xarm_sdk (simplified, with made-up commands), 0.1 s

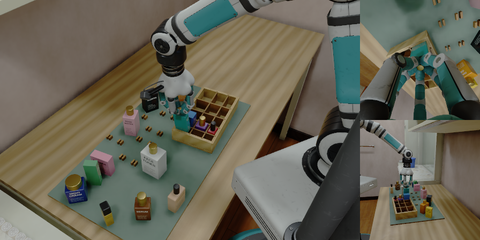R 440 229 908, 3 -13 -99, 73 -67 11, 7, tips 0 -11 145, 11 -3 146, 7 10 145, -7 9 145, -10 -3 146. Base. Camera -215 538 1545, 66 -31 -69, -42 -91 1
arm.set_servo_cartesian([439.8, 228.9, 908.1, 173.7, 4.7, 47.0])
arm.set_gripper_position(37)
arm.move_thumb(0.0, -10.7, 145.4)
arm.move_index(10.8, -3.3, 145.6)
arm.move_middle(7.0, 9.7, 145.2)
arm.move_ring(-6.8, 9.4, 145.2)
arm.move_little(-10.3, -3.3, 145.5)
base.move(0.0, 0.0, 0.0)

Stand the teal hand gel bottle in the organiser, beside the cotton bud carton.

arm.set_servo_cartesian([440.8, 221.2, 898.5, 176.2, 2.8, 47.1])
arm.set_gripper_position(106)
arm.move_thumb(0.0, 12.3, 129.4)
arm.move_index(-21.1, 6.6, 116.7)
arm.move_middle(-12.0, -17.2, 119.2)
arm.move_ring(12.4, -16.7, 118.4)
arm.move_little(20.6, 6.7, 118.7)
base.move(-0.2, 0.1, 0.0)
